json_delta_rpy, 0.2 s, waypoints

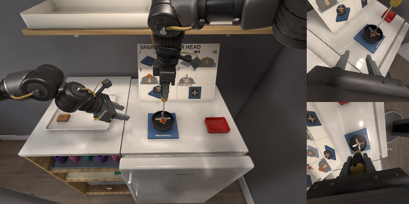R 523 55 232, 0 0 -100, -99 -16 0, 33. L 473 216 126, 43 -51 -74, -76 -65 0, 50. Base. Head 12 46. Camera 129 17 588, 67 14 -73, 21 -98 0

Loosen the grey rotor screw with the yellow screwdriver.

{"right": {"position": {"x": -0.7, "y": -0.9, "z": -0.2}, "rotation": {"roll": 0.0, "pitch": 0.0, "yaw": -32.3}, "grip": 0.00}, "left": {"position": {"x": -0.1, "y": -0.1, "z": -0.2}}, "base": {"forward": 0.2, "left": 0.0, "turn_left": 0.0}, "head": {"pan": -0.1, "tilt": 0.0}}
